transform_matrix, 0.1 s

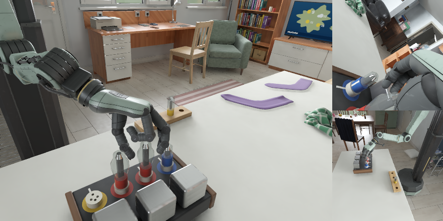R 691 333 149, 41 15 -90, 37 87 31, 54, tips 19 19 148, 31 92 150, 8 92 150, -13 49 80. Camera 1057 199 479, -77 39 -50, 43 90 4
matrix: -0.834 0.371 0.408 0.691 0.462 0.874 0.150 0.333 -0.301 0.314 -0.901 0.149; gripper: 0.054; thumb: 0.019 0.019 0.148; index: 0.031 0.092 0.150; middle: 0.008 0.092 0.150; ring: -0.013 0.049 0.080

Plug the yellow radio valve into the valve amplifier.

matrix: -0.838 0.364 0.407 0.672 0.455 0.877 0.154 0.346 -0.301 0.314 -0.901 0.166; middle: 0.008 0.093 0.150
